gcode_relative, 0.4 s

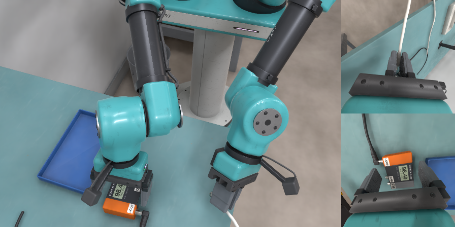R 860 -54 53, 26 1 -97, 3 -100 -1, 90. L 841 152 87, 59 -13 -80, 65 -50 57, 12. Camera 1120 124 716, -58 -16 -80, -27 96 0

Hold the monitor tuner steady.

T1 G91 G1 X-0.1 Y-1.0 Z-20.7
T2 G91 G1 X0.0 Y0.0 Z0.0 A0.0 B0.0 C0.0 S0.0
